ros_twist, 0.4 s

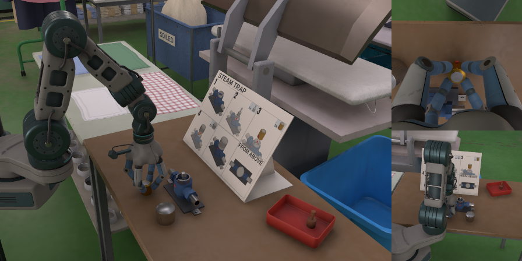R 445 10 37, 0 0 -100, 31 95 0, 30, tips 0 -25 157, 25 0 157, 0 25 157, -24 0 157. Base. Camera 565 -1011 799, 3 87 -49, 100 -2 2

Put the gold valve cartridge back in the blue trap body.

twist: {linear: {x: 0.000, y: 0.000, z: 0.057}, angular: {x: 0.00, y: 0.00, z: 0.00}}
gripper: {position: 0.014}
thumb: {thumb_x: 0.000, thumb_y: 0.026, thumb_z: -0.012}
index: {index_x: -0.040, index_y: 0.000, index_z: -0.022}
middle: {middle_x: 0.000, middle_y: -0.037, middle_z: -0.022}
ring: {ring_x: 0.037, ring_y: 0.000, ring_z: -0.022}
cmd_vel: {linear: {x: 0.000, y: 0.000}, angular: {z: 0.000}}
